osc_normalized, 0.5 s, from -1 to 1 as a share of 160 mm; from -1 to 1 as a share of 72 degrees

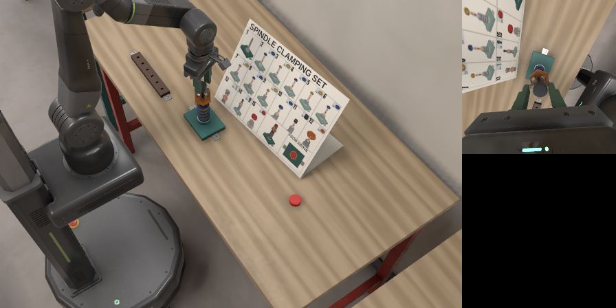R 436 -58 1041, 0 0 -100, -92 -39 0, 38. Base. Camera -72 -977 2249, 30 46 -83, 83 -55 0

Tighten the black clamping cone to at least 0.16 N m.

[-0.006, 0.000, 0.000, 0.006, -0.002, 0.631, 0.30, 0.000, 0.000, 0.000]
